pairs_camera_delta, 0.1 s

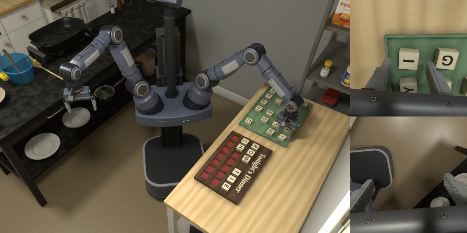R -446 -38 1491, 2 69 72, -99 10 -7, 110. L 587 90 1677, 1 70 72, -74 -48 48, 54. Base. Camera 1338, -2 -69 -72

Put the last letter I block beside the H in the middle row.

R: position x=+0 y=+0 z=+0 | L: position x=+0 y=+9 z=+10 | base forward=+0 left=+0 turn_left=+0.0
